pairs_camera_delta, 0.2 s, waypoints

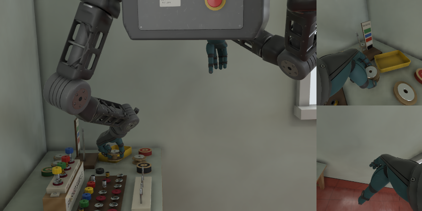R 207 -138 1640, 3 98 22, 33 -21 92, 96, tips 15 -12 123, 21 106 124, 4 106 125, -13 107 122. L -170 183 1683, 17 80 57, 94 4 -35, 36, tips 16 -15 124, 24 -73 126, 6 -59 125, -10 -43 57. Base. Camera 591, -3 -98 -21

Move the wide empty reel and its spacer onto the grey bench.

L: position x=+0 y=+15 z=+2 rotation rx=+1.3 ry=+0.5 rz=-0.2 grip=-15 thumb thumb_x=+0 thumb_y=-8 thumb_z=-1 index index_x=-1 index_y=+3 index_z=-1 middle middle_x=+0 middle_y=+2 middle_z=-1 ring ring_x=+0 ring_y=+0 ring_z=+0 | base forward=+0 left=+0 turn_left=+0.0
